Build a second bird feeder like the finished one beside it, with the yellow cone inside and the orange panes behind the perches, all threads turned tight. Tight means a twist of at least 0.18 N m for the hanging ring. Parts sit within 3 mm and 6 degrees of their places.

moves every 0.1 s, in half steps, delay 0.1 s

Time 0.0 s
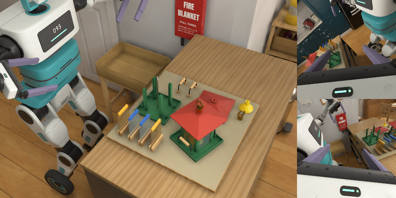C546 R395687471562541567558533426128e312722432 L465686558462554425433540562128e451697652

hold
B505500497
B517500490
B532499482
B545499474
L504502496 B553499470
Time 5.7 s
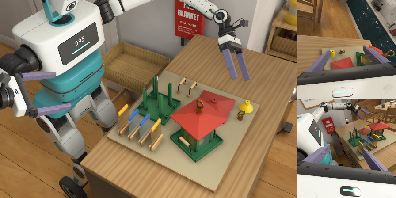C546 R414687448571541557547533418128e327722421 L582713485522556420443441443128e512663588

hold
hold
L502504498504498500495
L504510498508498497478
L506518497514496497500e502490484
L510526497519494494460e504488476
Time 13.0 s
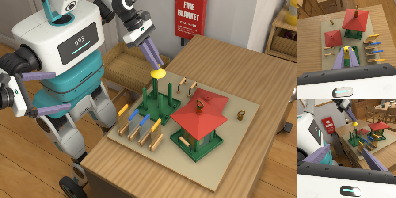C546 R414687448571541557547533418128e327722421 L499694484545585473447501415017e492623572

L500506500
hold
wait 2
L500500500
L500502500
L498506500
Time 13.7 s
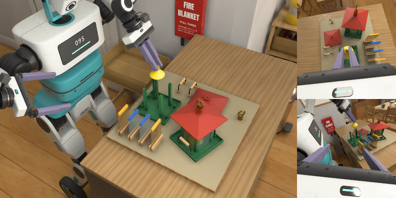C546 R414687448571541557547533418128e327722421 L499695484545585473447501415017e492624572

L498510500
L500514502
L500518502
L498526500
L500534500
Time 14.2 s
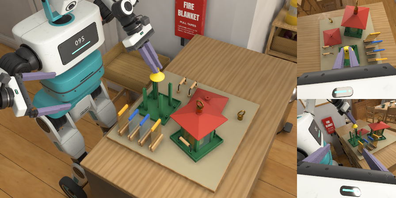C546 R414687448571541557547533418128e327722421 L499700484545585473447501415017e493625571

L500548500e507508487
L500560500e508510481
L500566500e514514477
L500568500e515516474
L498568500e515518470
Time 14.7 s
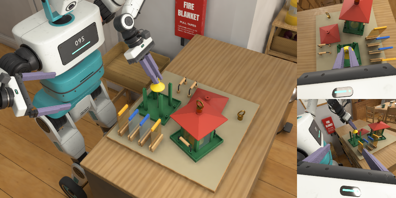C546 R414687448571541557547533418128e327722421 L499714484545585473447501415017e496627567

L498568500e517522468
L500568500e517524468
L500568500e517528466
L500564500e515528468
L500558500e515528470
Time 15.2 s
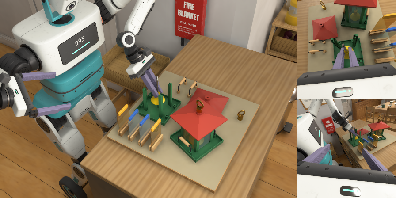C546 R414687448571541557547533418128e327722421 L499734484545585473447501415017e501635555

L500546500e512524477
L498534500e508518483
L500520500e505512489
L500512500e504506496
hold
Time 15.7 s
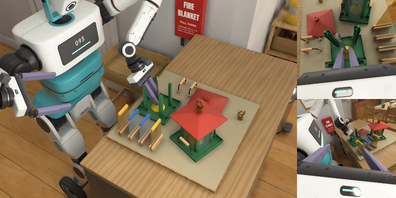C546 R414687448571541557547533418128e327722421 L499743484545585472447501415017e503640551

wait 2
L500502500500500500510
L500502500500500502506
hold
L498502500500500500500
hold
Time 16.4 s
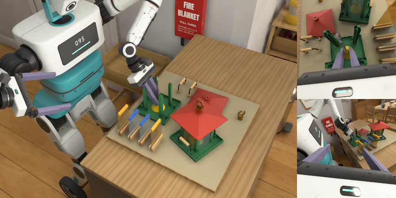C546 R414687448571541557547533418128e327722421 L499743484545585472447500415027e503640551

hold
L500496502
L496492504
L490484505
L485472508
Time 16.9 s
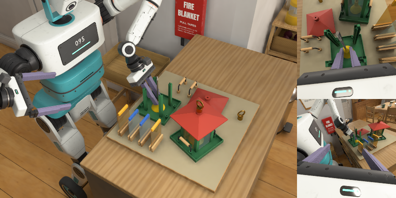C546 R414687448571541557547533418128e327722421 L498742484545585473447500415023e502639552

L481462512
L478456516
L475452515e482466524
L475452515e478464524
L475448515e479468528
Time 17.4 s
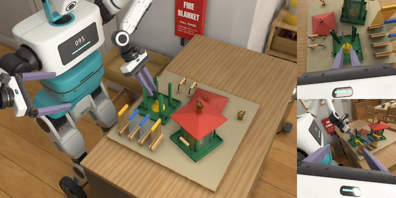C546 R414687448571541557547533418128e327722421 L492731488545585472447500415023e499633557

L477444514502500502500e481472534
L483436512503500506512e484476544
L489426509505500508500
L501416508507500509525
L513410507507500511500
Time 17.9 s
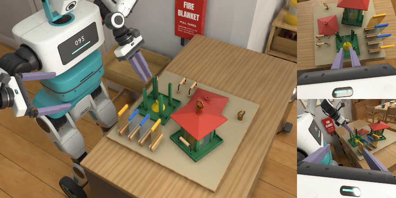C546 R414687448571541557547533418128e327722421 L488710492541588475447500415041e494625571

L531412507507500513520
L549422509507500513500
L565442509509500513513
L580464512509500513500
L588488513509500513513e517524512
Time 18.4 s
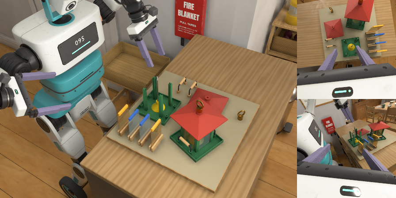C546 R414687448571541557547533418128e327722421 L502691494528594482447500415074e497630580

L592512517507500511500
L588532517507500511511
L580550520507500511500
L571564523509500511500
L561574524507498511500
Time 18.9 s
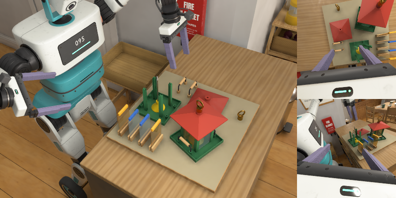C546 R414687448571541557547533418128e327722421 L523699499517598488447499415098e502637581

L551584523507498511500
L543590524507500511500e519536494
L533592525507500511500
L525590524507500511500
L516584522507500509500
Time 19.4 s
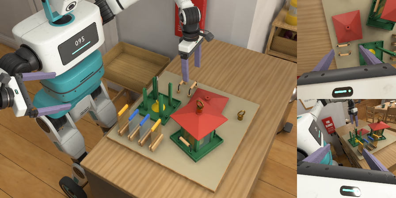C546 R414687448571541557547533418128e327722421 L536726506504600497447499415098e510650579

L512572517505500506500
L505552512502500504500
L503532506
L500516502
L500506500500500500500
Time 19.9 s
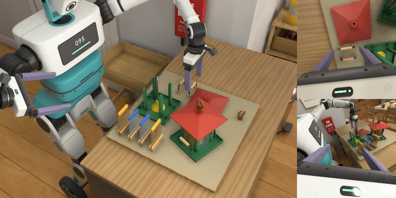C546 R414687448571541557547533418128e327722421 L537738509500600499447499415098e512656578

hold
hold
hold
L500504500
L500508500
L500516500
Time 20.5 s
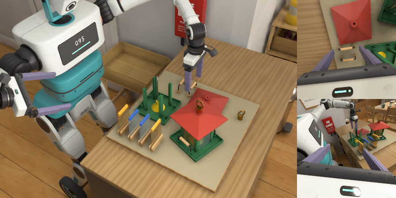C546 R414687448571541557547533418128e327722421 L537740509500600499447499415098e512657578

L500522498
L500526498
L500526500
L500522500
L500516500
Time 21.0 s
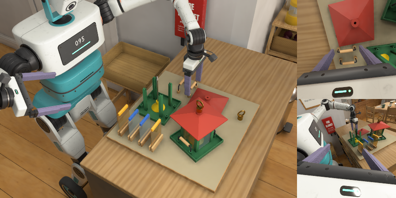C546 R414687448571541557547533418128e327722421 L537746508500600499447499415098e513659577

L500508500
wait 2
L500500500500500500460
L502500500500500500460
L502500500500500500460
hold
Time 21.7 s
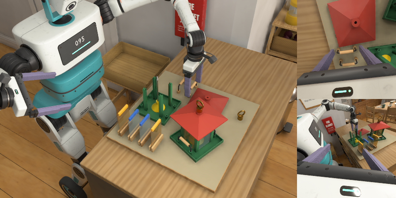C546 R414687448571541557547533418128e327722421 L538747508500600499447499415095e513660577

L498500500500500500460
L498500500500500500490
L500500500500500500490
L500500500500500500490
hold
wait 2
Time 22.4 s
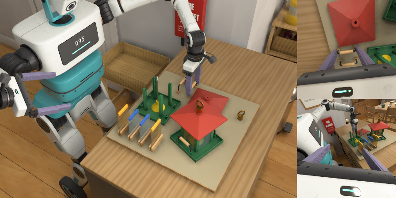C546 R414687448571541557547533418128e327722421 L537747508500600499447499415074e513660577

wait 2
L500494500e498490498
L500486500
L500472500
L500460498
L503454486
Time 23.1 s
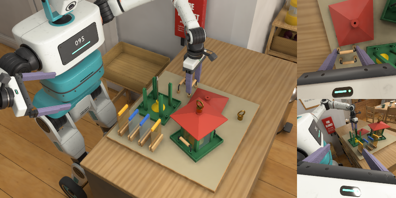C546 R414687448571541557547533418128e327722421 L537742508500600499447499415074e512657578

L503452468
L494460444502500500500
L485470427
L469482417
L455492416
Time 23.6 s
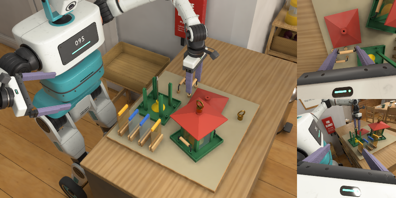C546 R414687448571541557547533418128e327722421 L534732493500600500447500415074e511653563

L438504422e488490437
L427514433e487490447
L427520453
L431524471
L448526485
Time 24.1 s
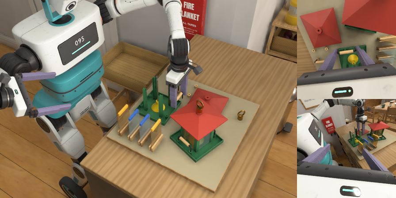C546 R414687448571541557547533418128e327722421 L517735478501600500447500415074e509652551

L467524493
L484518498
L496510500
L500504500
hold
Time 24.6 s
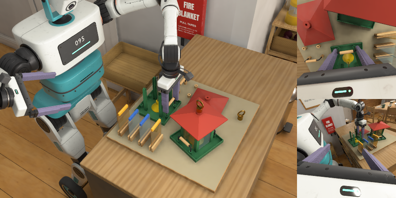C546 R414687448571541557547533418128e327722421 L511740476500600500447500415074e508653549

hold
L500500500
L500502500
L500506500
L502508502500500502500
L502510502
L500512500
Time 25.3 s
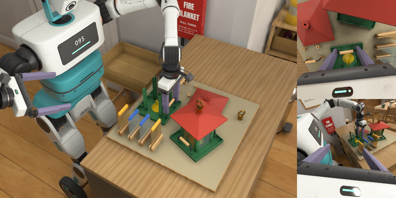C546 R414687448571541557547533418128e327722421 L511741476499600500447499415074e509654549

L500514500
L500514500
L500514500
L500512500
L500510500
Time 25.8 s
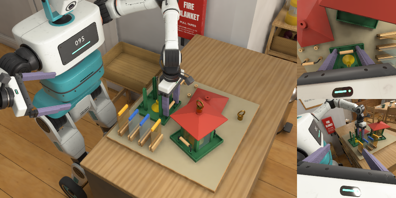C546 R414687448571541557547533418128e327722421 L511745476499600500447500415074e509655548

L500508500
L500506500
hold
hold
L500502500500500500518
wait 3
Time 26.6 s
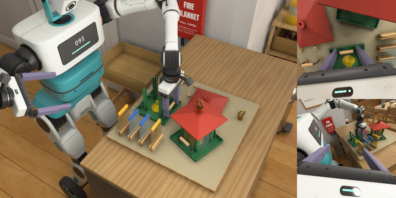C546 R414687448571541557547533418128e327722421 L511746476499600500447499415074e509656548

hold
hold
L500496500
L500490500
L500480500
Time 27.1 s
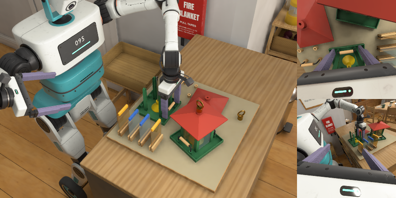C546 R414687448571541557547533418128e327722421 L511745476499600500447500415092e509656548

L500468500
L500456500
L500448500
L506446501500500498500
L519450504498500496500
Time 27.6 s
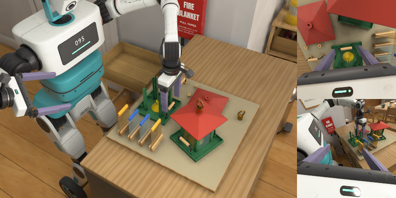C546 R414687448571541557547533418128e327722421 L512734476500600499447500415092e508650550

L539460512495500494503
L559470522495500490500e501486534
L570482537493500487500e503488550
L572492553490500485500e507494572
L563500570490500483500e507500590
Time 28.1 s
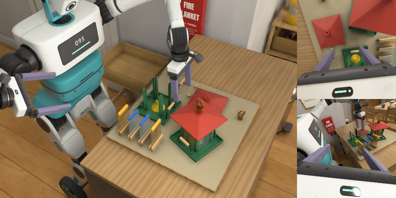C546 R414687448571541557547533418128e327722421 L527726484510599493447499415095e509647562

L547508584490500483500e500502602
L523516588490500483503
L499520591490500483500e492526615
L478524585490498483500e489544612
L461528574490498483500e482546600
